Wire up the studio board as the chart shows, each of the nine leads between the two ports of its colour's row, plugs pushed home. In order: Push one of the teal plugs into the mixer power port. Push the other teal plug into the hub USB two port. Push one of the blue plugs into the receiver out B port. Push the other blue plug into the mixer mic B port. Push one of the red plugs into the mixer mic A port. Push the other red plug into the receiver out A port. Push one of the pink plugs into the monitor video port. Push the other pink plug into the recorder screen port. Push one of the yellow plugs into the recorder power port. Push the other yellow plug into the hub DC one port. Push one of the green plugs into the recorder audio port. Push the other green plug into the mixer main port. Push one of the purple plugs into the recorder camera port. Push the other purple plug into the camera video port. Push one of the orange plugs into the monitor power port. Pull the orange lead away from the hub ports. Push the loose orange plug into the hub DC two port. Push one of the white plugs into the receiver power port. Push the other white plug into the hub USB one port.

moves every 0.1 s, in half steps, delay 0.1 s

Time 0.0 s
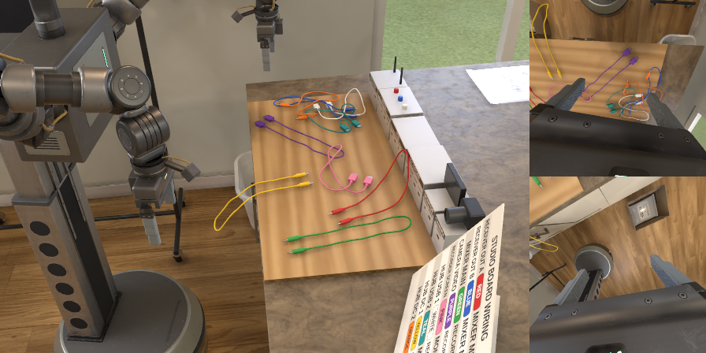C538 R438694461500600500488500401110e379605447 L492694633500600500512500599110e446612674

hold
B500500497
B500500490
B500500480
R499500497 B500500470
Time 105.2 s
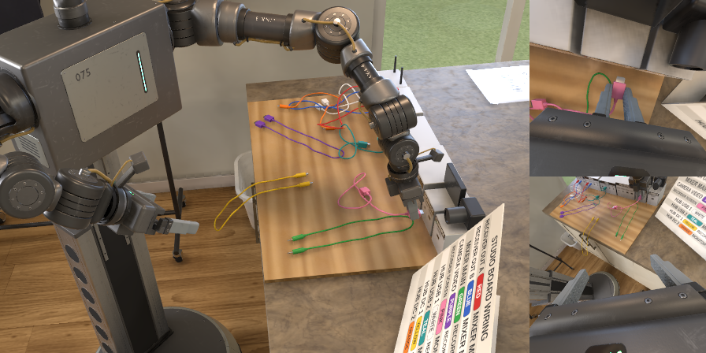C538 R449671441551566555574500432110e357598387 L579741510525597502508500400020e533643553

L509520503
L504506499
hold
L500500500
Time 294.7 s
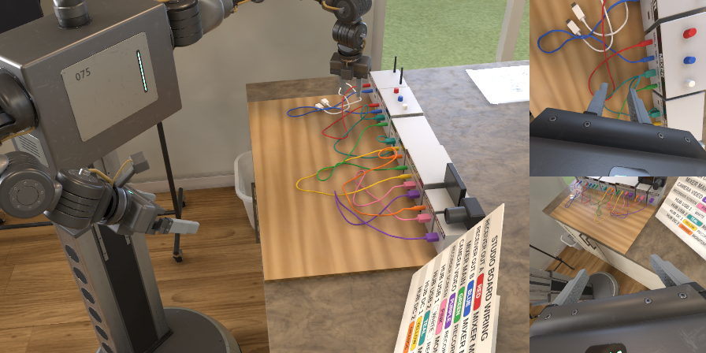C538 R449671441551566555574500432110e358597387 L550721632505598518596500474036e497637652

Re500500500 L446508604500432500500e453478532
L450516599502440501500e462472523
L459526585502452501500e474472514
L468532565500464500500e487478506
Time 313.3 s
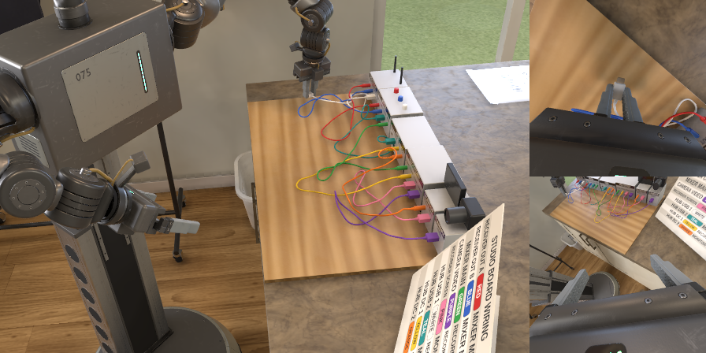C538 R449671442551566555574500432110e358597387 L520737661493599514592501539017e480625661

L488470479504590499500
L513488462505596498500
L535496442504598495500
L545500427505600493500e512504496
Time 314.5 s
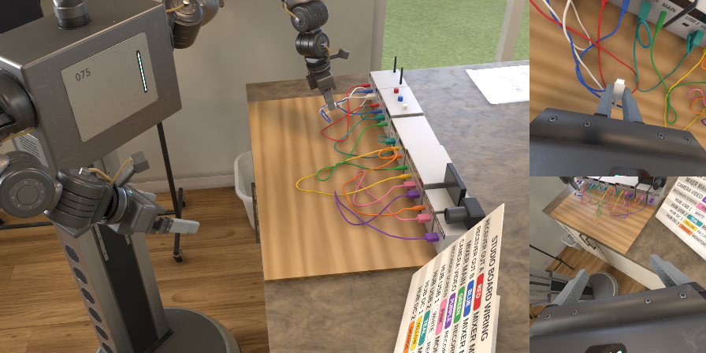C538 R450671442551566555574500432110e358597387 L540732622526596497511494401017e488627657

L528500451
L516498472
L508498488501500498500
hold
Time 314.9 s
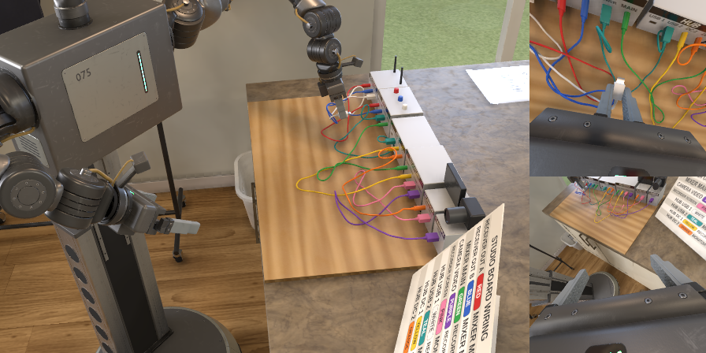C538 R450671441551566555574500432110e358597387 L546732613526596496507493400017e493630654

L498500499
L498500499
hold
hold
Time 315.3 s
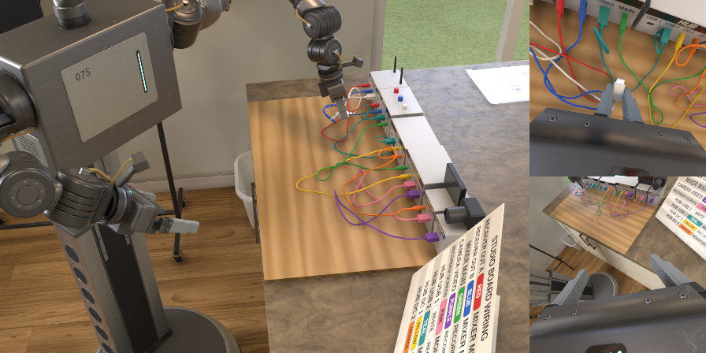C538 R450671442551566555574500432110e358597387 L546732612527596496507494400017e493630654

L513500494
L528502487
L555504475
L580506465
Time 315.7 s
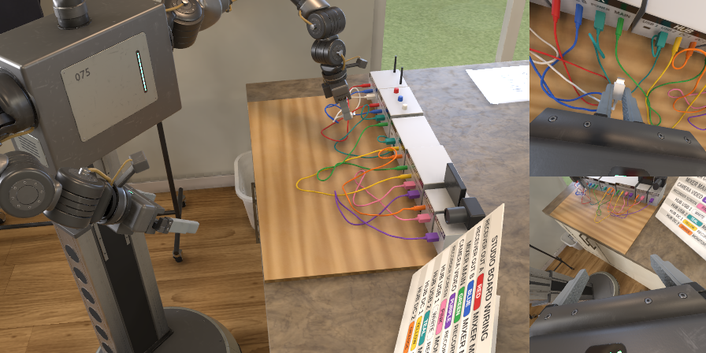C538 R449670442551566555574500432110e358597387 L552732610527596496507493400017e497633651

L585512462
L577516468
L558526480
L541534491
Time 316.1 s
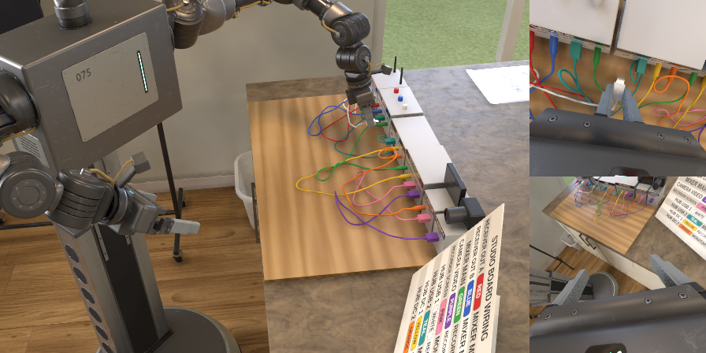C538 R450671441551566555574500432110e358597387 L567736603526596496507494400017e508640642

L528540499
L522542504
L516534502
L511520500
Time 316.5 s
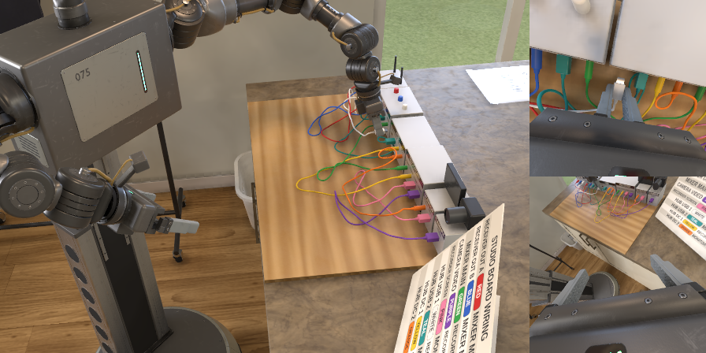C538 R449671442551566555574500432110e358597387 L572744604526596496507494400017e512645638

L504508499
hold
hold
L500500500
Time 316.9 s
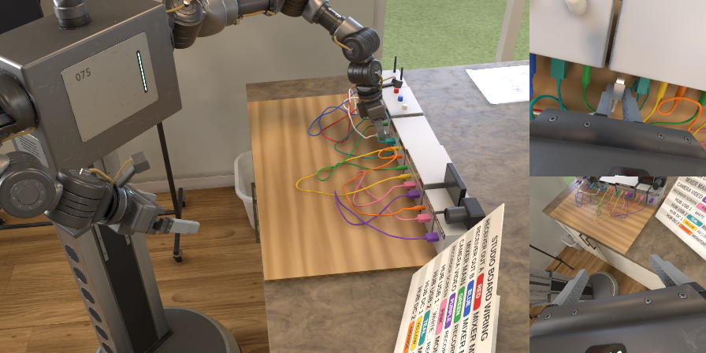C538 R449671442551566555574500432110e358597387 L573745604527596496507494400017e512645637

hold
hold
hold
L500498500502500501490
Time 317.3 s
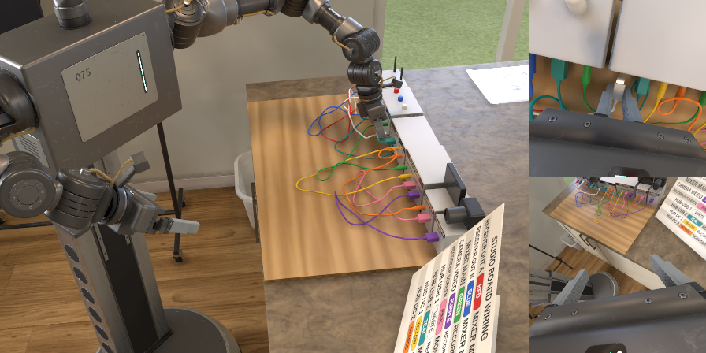C538 R450671442551566555574500432110e358597387 L573745604527596496507494400017e512645637

L501498498506500500500
L503500499508500501500
L504502499
L506500500
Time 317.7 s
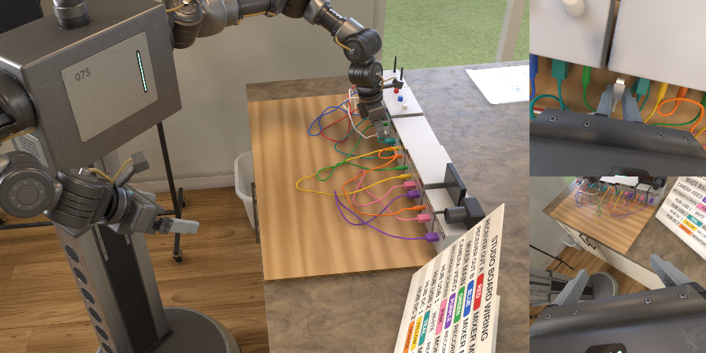C538 R449671441551566555574500432110e358597387 L574745604526597500507498400017e513646636

L508500501
L510500501
L510500501
L511500500
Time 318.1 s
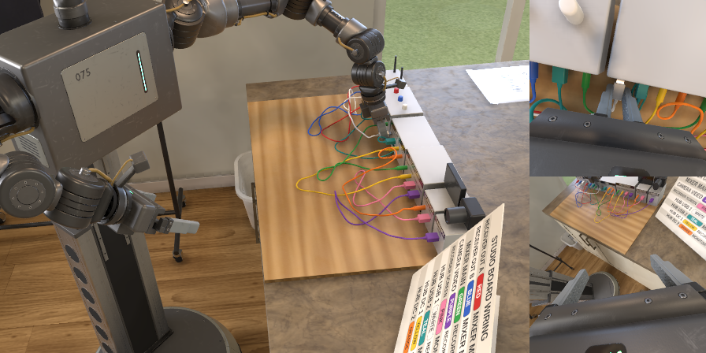C538 R449671442551566555574500432110e358597387 L575745604526597500507498400017e514647634

L513498500
L515498499
L517498500
L521498501
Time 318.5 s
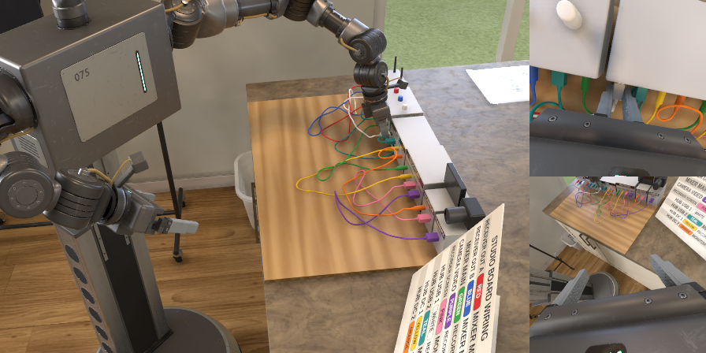C538 R449670441551566555574500432110e358597387 L576745604525597500507498400017e515647633

L523498502
L525498500
L523498502
L525500500
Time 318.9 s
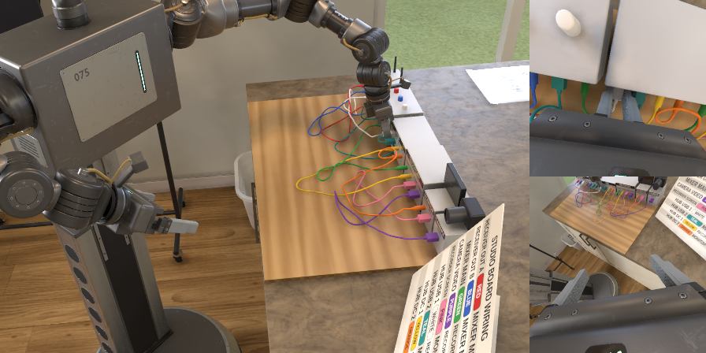C538 R449670441551566555574500432110e358597387 L577745604524597500507498400017e516648632

L529500502
L504504501500500500500
hold
hold
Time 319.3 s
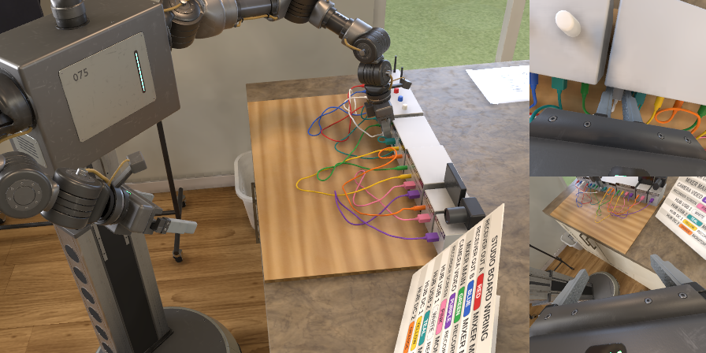C538 R449670441551566555574500432110e358597387 L577745604523597500507498400017e516648632

hold
hold
hold
L501504498
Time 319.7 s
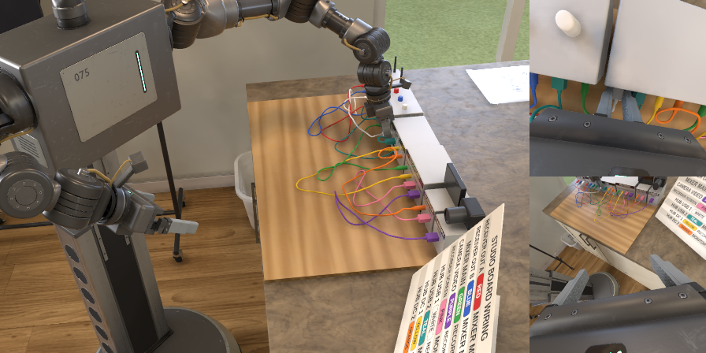C538 R449671441551566555574500432110e358597387 L577745604523597500507498400017e516648632

L494504498
hold
hold
hold
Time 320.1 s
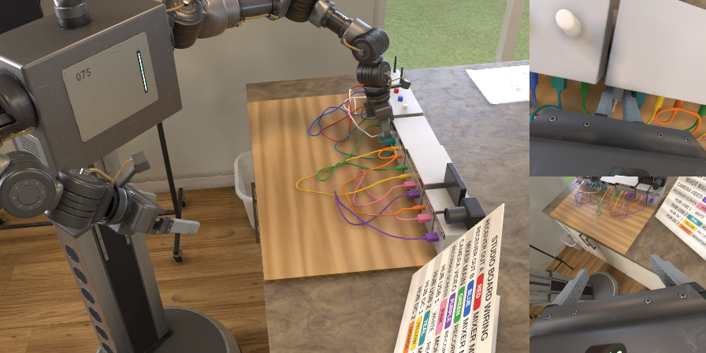C538 R450671442551566555574500432110e358597387 L577745604524597500507498400017e515648633

L498498499500500500500
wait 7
L498498499500500500510
L498498499500500500508
hold
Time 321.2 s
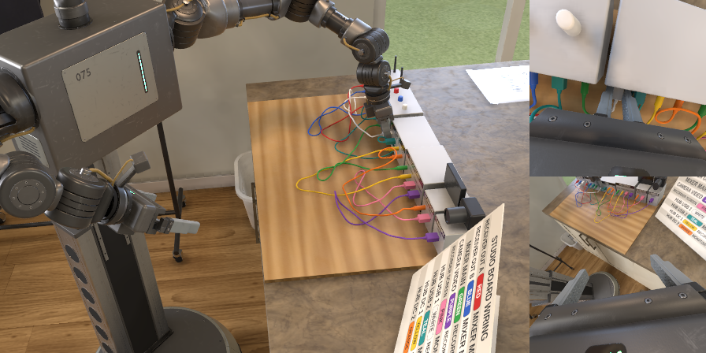C538 R450671442551566555574500432110e358597387 L577745604524597500507498400025e515648633

hold
L500500500
L500496500
L496490501499500502500
L496472501
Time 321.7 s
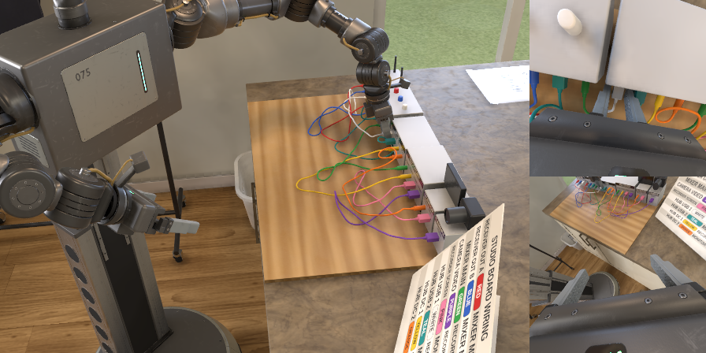C538 R450671442551566555574500432110e358597387 L577745604524597500507498400025e515647633

L496452499
L498434499
L496420499
L486416497501502498500
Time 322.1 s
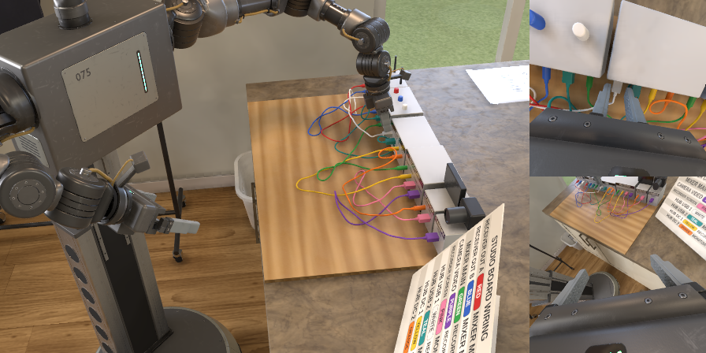C538 R450671442551566555574500432110e358597387 L576734604523597500507498400025e513643636

L471420492500506494535
L451428489503510486500
L433442485503512480500
L422462481500516475500
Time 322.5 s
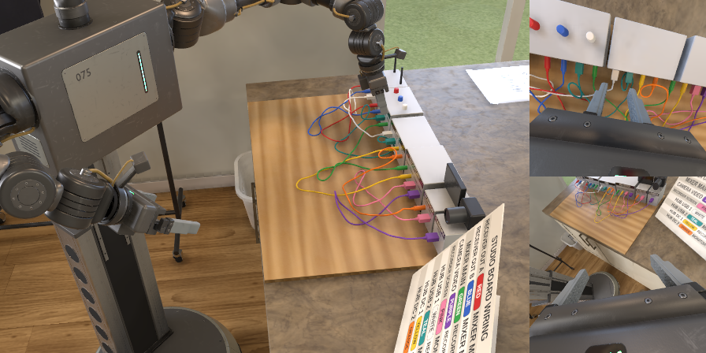C538 R450671441551566555574500432110e358597387 L569718602530595499502499400051e505636645

L417482477499518472500
L415494476497518471500
L413500476497520471500e439476542
L421500478497518473500
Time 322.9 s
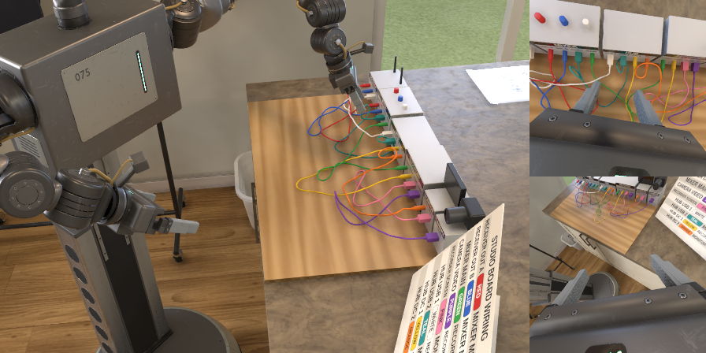C538 R449671441551566555574500432110e358597387 L552714598549587495489500401060e492630655

L429500479496516475500
L445500487496512482500
L463500491498508489500
L480500495498506493500
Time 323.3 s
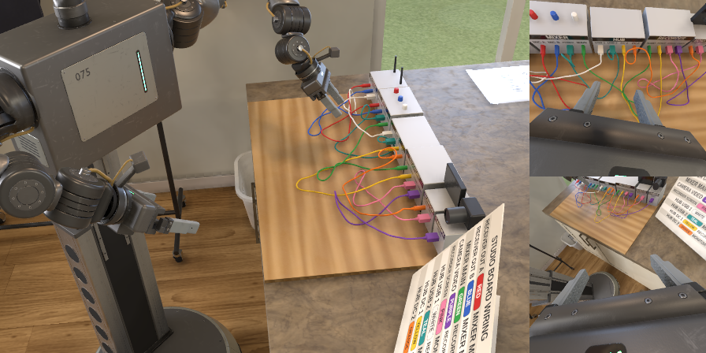C538 R449671442551566555574500432110e358597387 L539714594561578488480500402060e484628659

L494500498
hold
hold
hold
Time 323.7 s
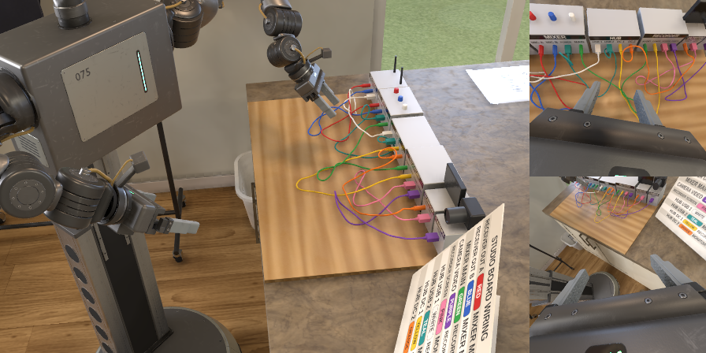C538 R450671442551566555574500432110e358597387 L537714594562577486478500403060e482627660

hold
hold
hold
hold
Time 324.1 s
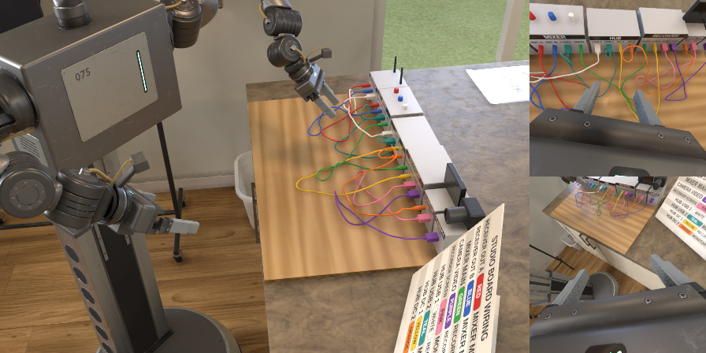C538 R449671442551566555574500432110e358597387 L537714594562577486477500403060e482627660

hold
hold
hold
hold
